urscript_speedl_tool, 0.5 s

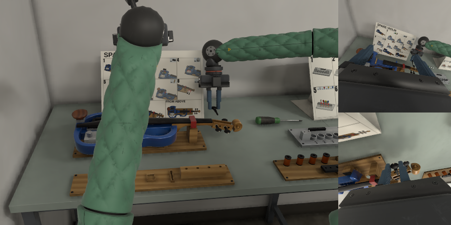R 180 549 1073, 4 93 -36, 99 1 12, 22. L -64 220 799, -7 36 93, 99 -6 9, 110. Base. Camera 1503, 1 47 88, 100 -1 0

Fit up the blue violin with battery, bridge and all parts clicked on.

speedl(in_tool([0.014, 0.002, 0.035, 0.00, -0.01, 0.00]), a=5) # right
rq_move(254) # right
speedl(in_tool([0.000, 0.001, -0.001, 0.00, 0.00, 0.00]), a=5) # left
rq_move(0) # left
set_base([0.000, 0.000, 0.000])
